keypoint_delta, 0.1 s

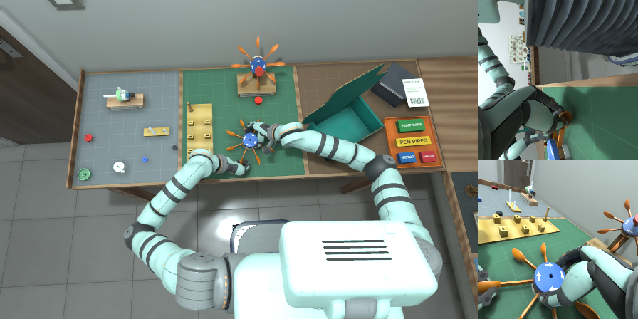R 45 937 339, -34 92 -19, -49 0 87, 49, tips 13 8 104, 17 71 105, 3 69 105. L 7 949 251, 26 80 54, -89 -2 46, 0, tips 13 -35 104, 18 -45 105, 3 -44 106. Base. Camera 967, 0 96 27, 100 0 0

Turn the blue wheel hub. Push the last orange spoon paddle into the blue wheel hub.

R500500500492500513507500487t499515499i500490500m501495500 L500500500501499500500499500t502486495i499511496m501505497 B500500500
